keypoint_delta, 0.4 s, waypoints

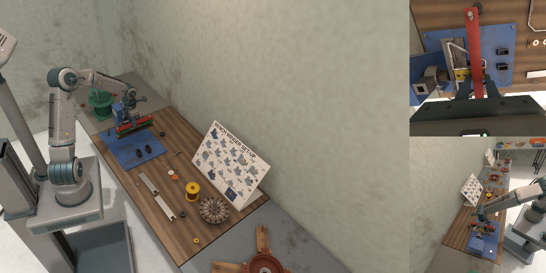R -332 1029 1178, 0 100 0, 62 0 -78, 32. Base. Camera 2033, 6 68 73, 100 -9 0

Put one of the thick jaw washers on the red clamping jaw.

R505465495495501499508500499
